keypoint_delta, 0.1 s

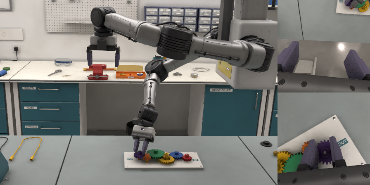R 21 684 1413, -21 72 -66, -95 0 31, 26. L -129 280 1334, 0 100 0, 100 0 -7, 94. Camera 746, 1 29 96, 100 -2 0

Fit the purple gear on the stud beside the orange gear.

R501467507539500487463500511 L500500500
